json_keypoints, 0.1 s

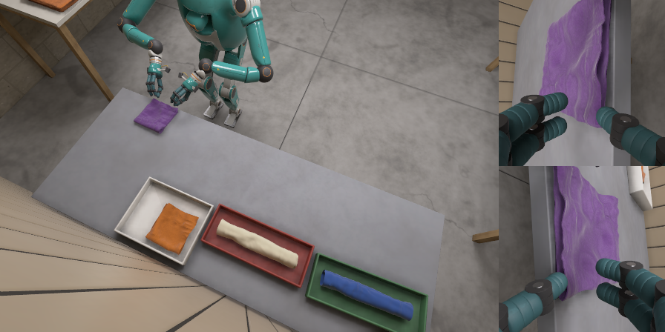R 566 -37 43, 80 37 -47, 52 -2 86, 23, tips 0 -21 146, 12 20 147, -12 20 147. L 567 88 43, 79 -36 -49, -53 0 -85, 24, tips 0 21 145, 12 -20 147, -12 -20 146. Base. Camera 1178 762 1116, -38 -16 -91, -43 90 2
{"right": {"points": [470.2, -81.1, 99.7, 555.0, -36.8, 24.1, 577.4, -37.5, 61.4], "thumb": [0.0, -20.9, 145.7], "index": [11.5, 19.7, 146.5], "middle": [-11.5, 19.7, 146.7]}, "left": {"points": [471.8, 131.0, 102.3, 555.4, 88.3, 24.5, 578.4, 88.2, 61.5], "thumb": [0.0, 20.8, 145.4], "index": [11.5, -19.7, 146.5], "middle": [-11.5, -20.0, 146.4]}, "base": [0.0, 0.0, 0.000]}

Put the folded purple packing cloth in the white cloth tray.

{"right": {"points": [468.9, -80.8, 101.6, 552.7, -36.7, 24.8, 575.7, -37.3, 61.9], "thumb": [0.0, -20.1, 145.6], "index": [11.5, 19.9, 146.5], "middle": [-11.5, 19.9, 146.7]}, "left": {"points": [470.6, 130.4, 104.7, 553.6, 88.0, 26.0, 577.0, 87.8, 63.0], "thumb": [0.0, 20.6, 145.4], "index": [11.5, -19.9, 146.5], "middle": [-11.5, -19.4, 146.3]}, "base": [0.2, 0.0, 0.000]}
